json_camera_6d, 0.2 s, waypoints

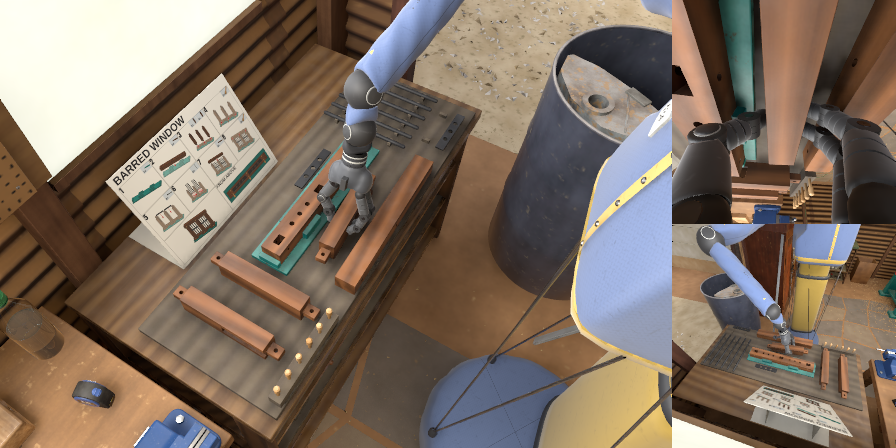R 17 -11 1422, -14 77 62, 90 37 -25, 38, tips 0 -29 176, 15 31 178, -15 31 177. Base. Camera 1239, 0 -56 -83
{"arm": {"position": [0.017, -0.011, 1.422], "rotation": [0.417, -0.516, 0.748, 0.897, 0.365, -0.248], "gripper": 0.038, "thumb": [0.000, -0.029, 0.176], "index": [0.015, 0.031, 0.178], "middle": [-0.015, 0.031, 0.177]}, "base": [0.000, 0.000, 0.000]}

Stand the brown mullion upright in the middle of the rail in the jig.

{"arm": {"position": [0.016, -0.029, 1.399], "rotation": [0.380, -0.554, 0.741, 0.912, 0.359, -0.199], "gripper": 0.023, "thumb": [0.000, -0.005, 0.166], "index": [0.015, 0.011, 0.172], "middle": [-0.015, 0.012, 0.172]}, "base": [0.000, 0.000, 0.000]}
